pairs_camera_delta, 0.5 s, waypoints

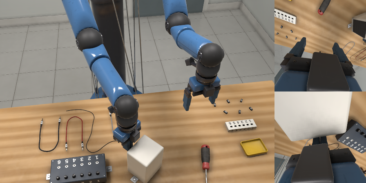R -35 202 1061, -1 69 73, -64 55 -53, 6. L 227 41 1037, 0 69 73, -95 23 -22, 94. Camera 982, 0 -69 -73

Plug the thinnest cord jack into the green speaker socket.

R: position x=+2 y=+1 z=-1 rotation rx=-0.1 ry=-0.1 rz=-0.2 grip=-6 | L: position x=+0 y=+0 z=+0
